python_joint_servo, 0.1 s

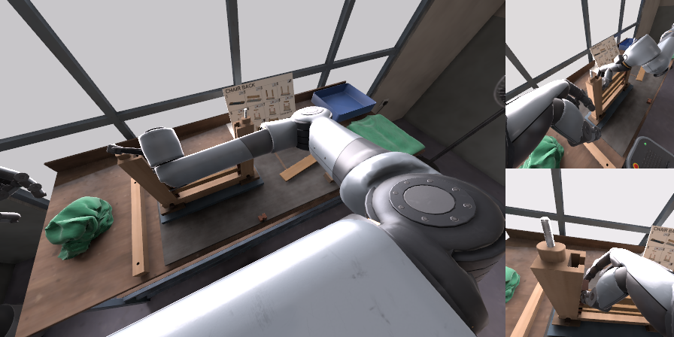R joints 65 31 -76 111 31 -78 121, 535 122 294, 4 45 -89, 96 -27 -10, 7, tips 17 31 123, 25 62 124, 6 45 63, -14 43 56. L joints 0 62 32 125 106 -98 16, 410 318 442, -30 -36 -88, -87 48 10, 18, tips 17 -22 124, 26 -71 125, 6 -44 75, -13 -40 67. Torso joints 797. Base. Head -24 55. Camera 115 -30 741, 52 -23 -82, -41 -91 0
right.servo_j([1.134, 0.541, -1.321, 1.930, 0.534, -1.357, 2.120])
right.gripper.move(0.007)
right.move_thumb(0.017, 0.031, 0.123)
right.move_index(0.025, 0.062, 0.124)
right.move_middle(0.006, 0.045, 0.063)
right.move_ring(-0.014, 0.043, 0.056)
left.servo_j([0.001, 1.075, 0.557, 2.184, 1.849, -1.702, 0.276])
left.gripper.move(0.018)
left.move_thumb(0.017, -0.022, 0.124)
left.move_index(0.026, -0.071, 0.125)
left.move_middle(0.006, -0.044, 0.075)
left.move_ring(-0.013, -0.040, 0.067)
torso.move(0.797)
base.move(0.000, 0.000, 0.000)
head.move(-0.418, 0.960)

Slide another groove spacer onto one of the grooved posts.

right.servo_j([1.125, 0.537, -1.330, 1.921, 0.520, -1.349, 2.124])
right.gripper.move(0.000)
right.move_thumb(0.021, 0.049, 0.118)
right.move_index(0.024, 0.045, 0.117)
right.move_ring(-0.013, 0.043, 0.056)
left.servo_j([0.003, 1.076, 0.555, 2.181, 1.849, -1.702, 0.275])
left.gripper.move(0.019)
base.move(0.000, 0.000, 0.001)
